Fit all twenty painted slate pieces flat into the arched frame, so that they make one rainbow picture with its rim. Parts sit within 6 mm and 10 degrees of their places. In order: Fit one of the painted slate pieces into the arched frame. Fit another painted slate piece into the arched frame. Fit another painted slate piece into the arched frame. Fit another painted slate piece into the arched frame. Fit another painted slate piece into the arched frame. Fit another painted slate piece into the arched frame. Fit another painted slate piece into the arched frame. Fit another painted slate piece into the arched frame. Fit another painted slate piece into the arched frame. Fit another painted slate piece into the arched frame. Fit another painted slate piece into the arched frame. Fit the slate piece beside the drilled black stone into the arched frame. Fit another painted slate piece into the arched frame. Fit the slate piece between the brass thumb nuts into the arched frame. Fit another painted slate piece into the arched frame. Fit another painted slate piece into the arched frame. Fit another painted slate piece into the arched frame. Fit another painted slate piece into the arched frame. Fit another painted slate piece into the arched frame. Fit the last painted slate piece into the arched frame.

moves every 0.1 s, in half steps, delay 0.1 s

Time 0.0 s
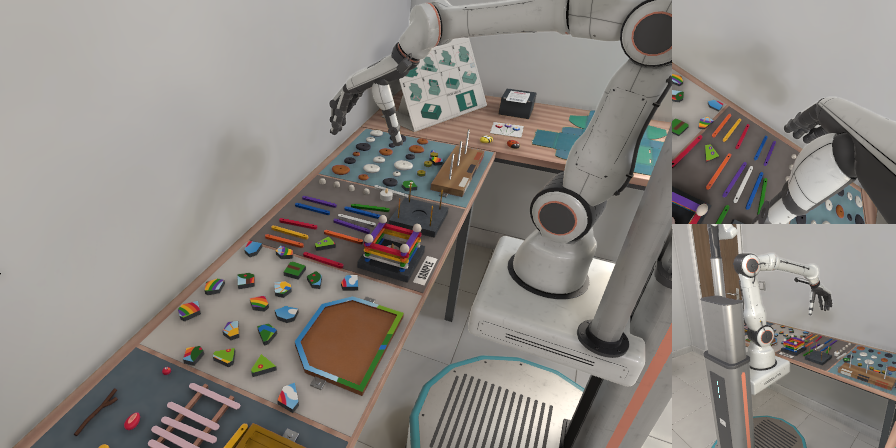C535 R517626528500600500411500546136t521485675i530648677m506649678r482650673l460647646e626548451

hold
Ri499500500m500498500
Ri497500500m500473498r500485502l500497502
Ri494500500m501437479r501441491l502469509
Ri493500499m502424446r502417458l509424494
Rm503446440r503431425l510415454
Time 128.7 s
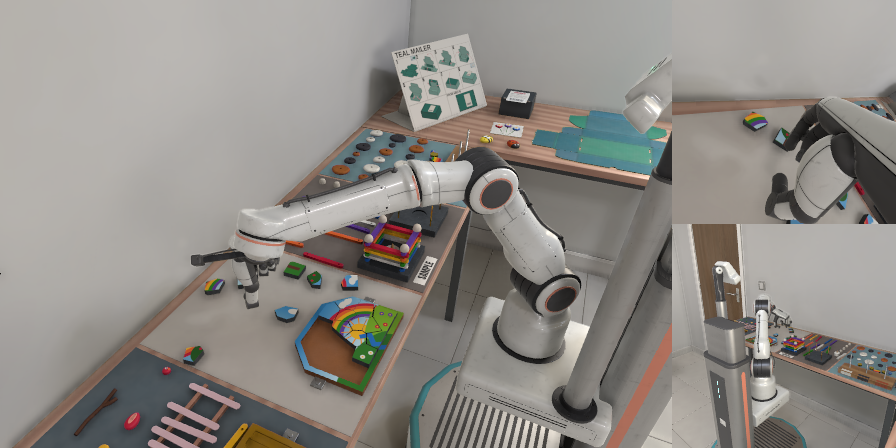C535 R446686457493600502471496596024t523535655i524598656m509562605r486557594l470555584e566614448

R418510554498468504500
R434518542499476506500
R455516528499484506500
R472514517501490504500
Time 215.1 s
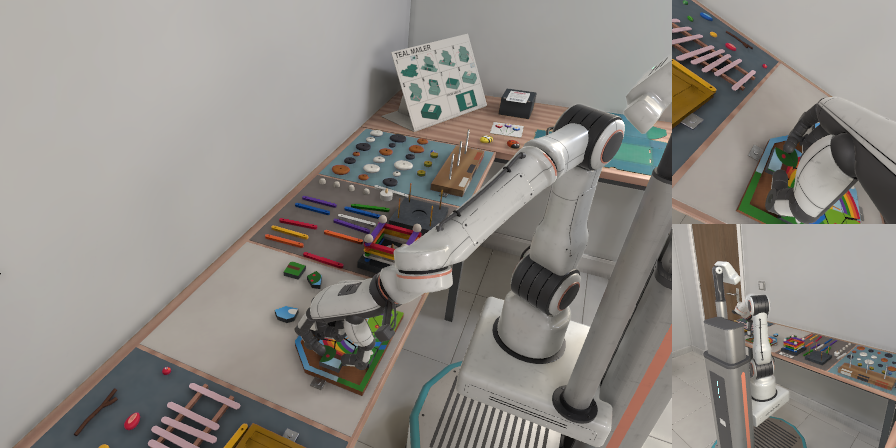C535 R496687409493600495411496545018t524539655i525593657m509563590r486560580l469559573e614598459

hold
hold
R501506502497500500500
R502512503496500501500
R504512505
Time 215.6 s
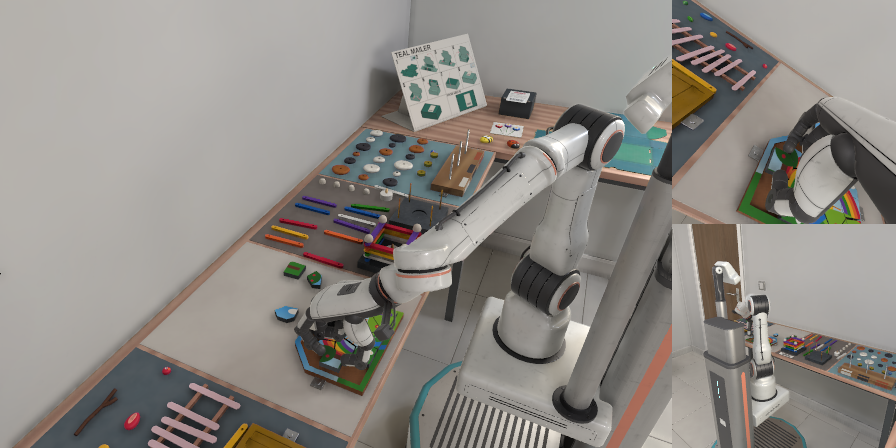C535 R496688409493600495411496545018t524539655i525593657m509563590r486560580l469559573e614598459

R505506506
R505506506
R502504503
R501504502
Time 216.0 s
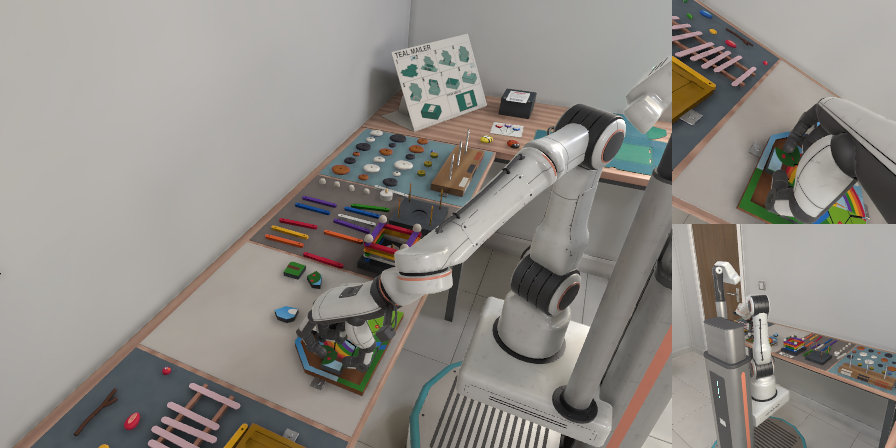C535 R497690409493600493411496545018t524539655i525593657m509563590r486560580l469559573e614598460

R501506502t501509497i501492497m500501499r500501499
R502506503t500503499i500497499m500501500
Rt500499500i500501500m500499500r500499500
Rt500498500i500502500m500499501r500499500
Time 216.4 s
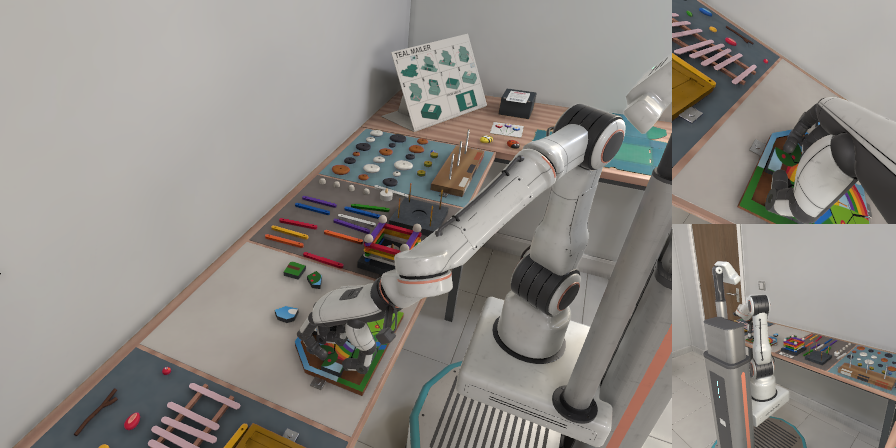C535 R497692409493600493411496545018t524539655i525593657m509564589r486561580l469559573e614598460

Rt500497500i500503500
Rt499497500i499504500m500499505r500499502l501498503
Rm500499508r500498506l501497504
Rm500500509r500499505l501496505
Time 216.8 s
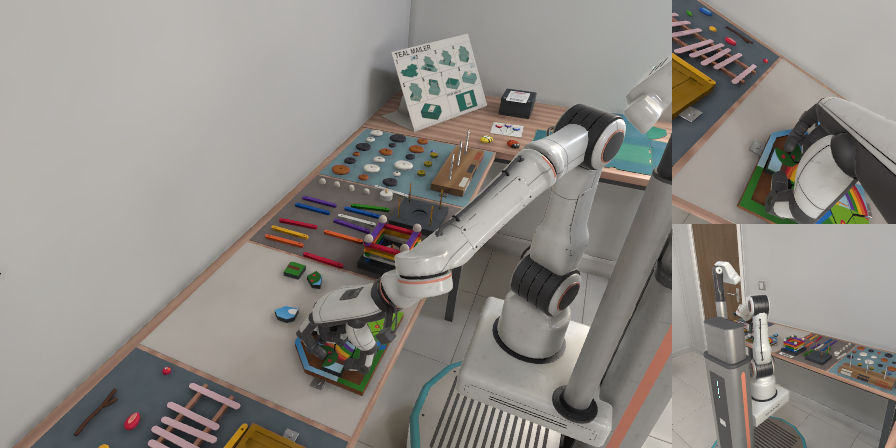C535 R497692410493600493411496545021t524536655i524596657m509563591r486559580l469559573e614598460

Rm500500509r500499509l500498507
R501498502m500500507
R501490502r500499506l500501504
R501482502t500499500i500501500m500500502r500500503l501500503
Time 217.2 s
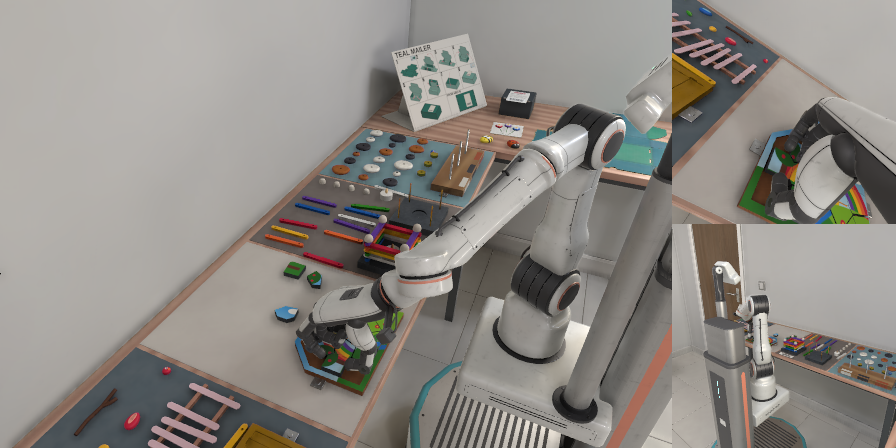C535 R497692410493600493411496545023t523535655i524598657m509562603r486557590l469555581e614598460

R499474511r500500502
R493472523
R484476548500498500500
R476486573500496500500
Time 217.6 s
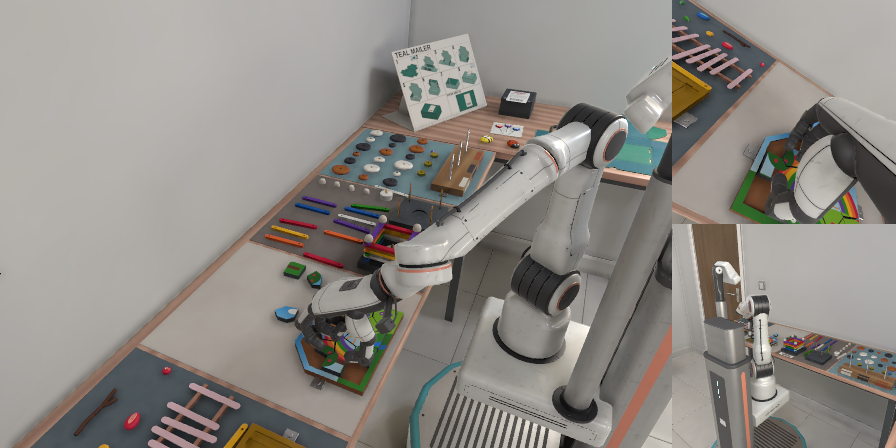C535 R496687412492599493411496545024t523534655i524599657m509562605r486557594l470555584e616598461

R467494597500494500500
R463496611501494502500
R459498619501494502500
R459498622501496502500
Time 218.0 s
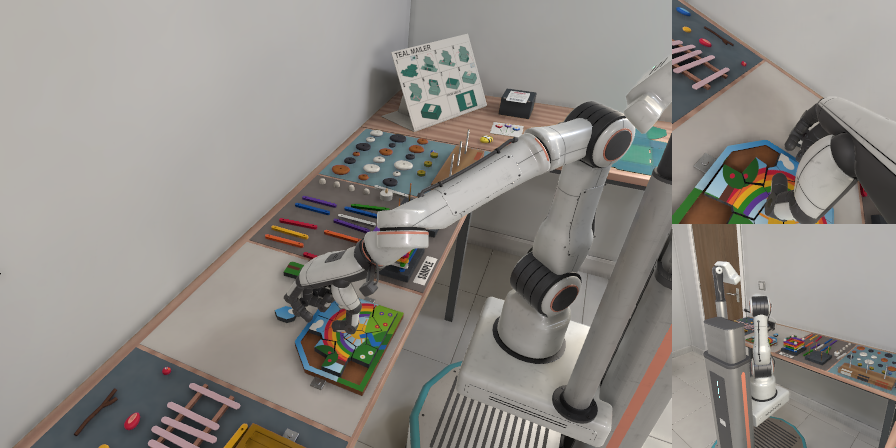C535 R489685431493600493409497541024t523534655i524599657m509562605r486557594l470555584e620598462

R460498621503496500500
R460498621504494502500
R460502618502494503500
R465508607502496503500
